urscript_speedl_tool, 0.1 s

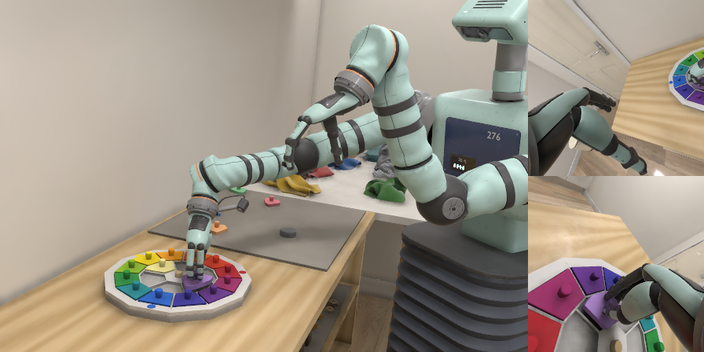R -99 455 987, -2 100 -2, -16 -2 -99, 5, tips 12 30 104, 20 45 105, 5 49 105. L 94 177 838, 0 100 0, 87 0 50, 81, tips 13 10 103, 18 -89 104, 3 -89 105. Base. Camera 504, 2 24 97, 100 -8 0

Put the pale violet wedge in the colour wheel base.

speedl(in_tool([0.001, -0.002, 0.035, 0.00, 0.00, 0.00]), a=5) # right
rq_move(255) # right
set_thumb([0.000, 0.000, 0.000]) # right
set_index([0.000, 0.000, 0.000]) # right
set_middle([0.000, 0.000, 0.000]) # right
speedl(in_tool([0.000, 0.000, 0.000, 0.00, 0.00, 0.00]), a=5) # left
rq_move(0) # left
set_thumb([0.000, 0.000, 0.000]) # left
set_index([0.000, 0.000, 0.000]) # left
set_middle([0.000, 0.000, 0.000]) # left
set_base([0.000, 0.000, 0.00])
